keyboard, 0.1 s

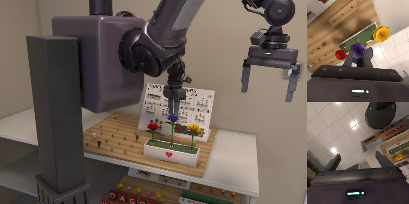R 313 164 659, 0 100 0, -70 0 71, 110. L 103 377 1081, 0 100 0, 55 0 -83, 28. Base. Camera 622, 1 29 96, 100 -3 0

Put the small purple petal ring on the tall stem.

L> f1 z17
